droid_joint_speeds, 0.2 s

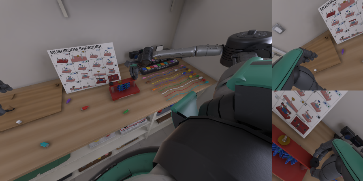R joints 112 78 -125 113 -124 49 -123, 488 -352 122, 0 0 -100, 99 -13 0, 25, tips 15 27 125, 24 67 126, 7 67 126, -10 40 66, -21 39 59. L joints 53 41 -30 118 44 -104 42, 486 189 280, 0 0 -100, -100 0 0, 96, tips 15 12 123, 21 -106 124, 4 -106 125, -13 -107 122, -28 -104 102. Torso joints 352. Base. Head -37 46. Camera 78 -49 529, 53 -42 -74, -60 -80 2

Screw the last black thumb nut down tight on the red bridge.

[-0.43, -0.33, 0.40, 0.09, -0.57, 1.02, 1.82, 0.81, 0.000, 0.006, -0.010, -0.004, 0.014, -0.008, 0.000, 0.012, -0.009, 0.000, 0.000, -0.009, -0.001, -0.004, -0.006, -0.01, 0.00, 0.00, 0.00, 0.00, 0.01, 0.00, 0.00, 0.000, 0.000, 0.000, 0.000, 0.000, 0.000, 0.000, 0.000, 0.000, 0.000, 0.000, 0.000, 0.000, 0.000, 0.000, 0.004, 0.000, 0.000, 0.00, 0.00, 0.00]
